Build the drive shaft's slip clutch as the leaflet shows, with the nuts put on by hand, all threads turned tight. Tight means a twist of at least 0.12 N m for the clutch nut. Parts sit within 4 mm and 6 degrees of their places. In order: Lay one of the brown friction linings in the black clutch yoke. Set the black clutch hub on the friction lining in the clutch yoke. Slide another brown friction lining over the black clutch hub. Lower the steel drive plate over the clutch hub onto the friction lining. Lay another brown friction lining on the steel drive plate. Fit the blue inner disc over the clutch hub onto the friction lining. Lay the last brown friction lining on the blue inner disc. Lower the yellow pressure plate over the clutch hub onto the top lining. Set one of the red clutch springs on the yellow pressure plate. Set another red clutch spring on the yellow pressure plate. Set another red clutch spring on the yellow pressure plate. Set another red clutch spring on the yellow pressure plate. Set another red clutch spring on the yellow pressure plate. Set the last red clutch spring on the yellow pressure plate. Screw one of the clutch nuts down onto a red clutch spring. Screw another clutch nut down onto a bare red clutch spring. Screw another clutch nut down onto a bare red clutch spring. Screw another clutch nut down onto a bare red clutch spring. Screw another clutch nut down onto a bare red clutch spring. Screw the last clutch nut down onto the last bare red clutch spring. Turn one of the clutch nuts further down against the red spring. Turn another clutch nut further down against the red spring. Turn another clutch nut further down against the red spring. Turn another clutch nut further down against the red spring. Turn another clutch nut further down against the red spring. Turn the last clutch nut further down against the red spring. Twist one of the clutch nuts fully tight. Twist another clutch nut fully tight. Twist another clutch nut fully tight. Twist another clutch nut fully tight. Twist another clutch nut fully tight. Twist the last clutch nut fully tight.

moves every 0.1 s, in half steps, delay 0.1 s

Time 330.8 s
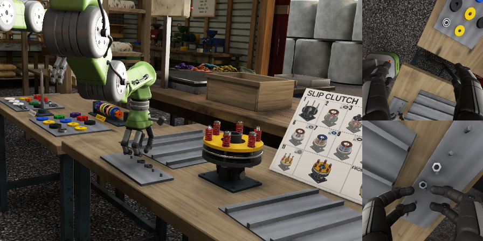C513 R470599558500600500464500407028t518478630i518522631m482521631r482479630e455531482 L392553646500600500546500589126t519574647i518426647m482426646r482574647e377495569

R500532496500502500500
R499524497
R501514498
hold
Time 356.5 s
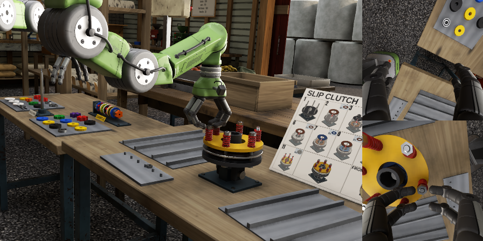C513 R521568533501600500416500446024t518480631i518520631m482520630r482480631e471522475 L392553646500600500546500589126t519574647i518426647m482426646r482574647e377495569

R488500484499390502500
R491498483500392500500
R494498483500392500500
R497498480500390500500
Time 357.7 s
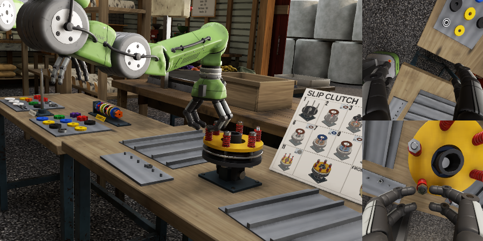C513 R521568525500600500587499450024t518480631i518520631m482520630r482480631e468514469 L392553646500600500546500589126t519574647i518426647m482426646r482574647e377495569

R498500499500500500500
Rt500505500i500494499m500495500r500505500
R499498497500502500500
R499498497500506500500t500505500m500495500r500505500
R499498497500510500500t500503498i500494497m500494497r500506497
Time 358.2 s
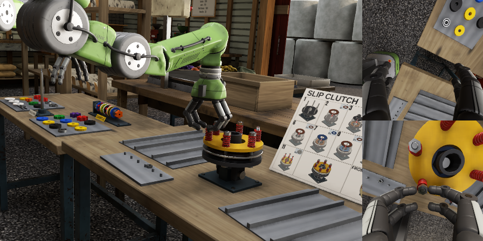C513 R521568525500600499586499449015t518484631i518516631m482516630r482484631e468514469 L392553646500600500546500589126t519574647i518426647m482426646r482574647e377495569

R495498501502534501500t500507495i500487492m500488493r500513492
R490498506502574501500t500511492i500482488m500484489r500517488
R490498510500600500500t501509494i500485491m500489493r500511493
R490498513501608498500t501509495i500485493m500494498r500506498
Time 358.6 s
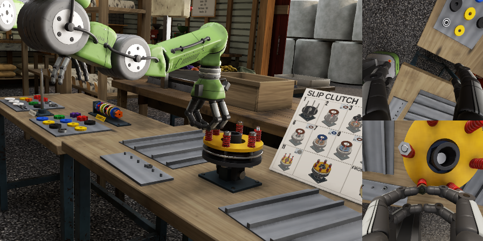C513 R520568526500600500561500421012t518486629i518514629m482506625r482494624e468516470 L392553646500600500546500589126t519574647i518426647m482426646r482574647e377495569

R495498513501610498500t501507497i500488495m500497501r500502501
R498498515500610500500t500505498i500491497m500500502r500500502
R503498515500610500500t499504498i500494497m500502501r500498502
R506500513501612498500t499503499i500495498m500503502r500497502
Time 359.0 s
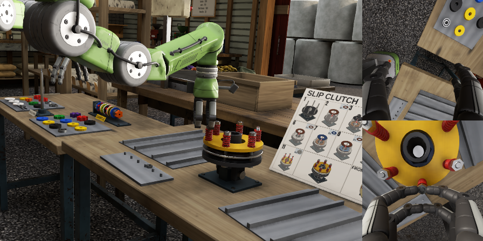C513 R519568530500600499483499401012t519486630i518514631m482507627r482494627e469520473 L392553646500600500546500589126t519574647i518426647m482426646r482574647e377495569

R510500510501612498500t500502499i500496498m500504502r500496502
R511500509502610501500t500502499i500497499r500496502
R513500505502610501500t500501499m500503501
R514500503500610500500i500498499r500497501
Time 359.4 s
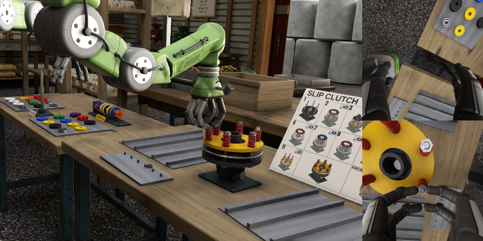C513 R521568533500600500416500446013t518485631i518514631m482511629r482490629e472523476 L392553646500600500546500589126t519574647i518426647m482426646r482574647e377495569

R516500500500610500500m500502501
R516498496501610498500
R516498493501610498500i500499500
R515500490500610500500
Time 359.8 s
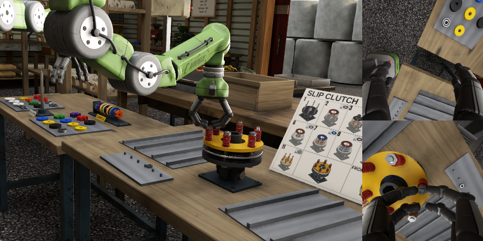C513 R524568533501600500403501525014t518484631i518514631m482513630r482488630e474525478 L392553646500600500546500589126t519574647i518426647m482426646r482574647e377495569

R512500486502610501500m500501500
R511498485501610498500t500501500
R507498483501610498500i500498499
R504500481500610500500t500502499i500497498
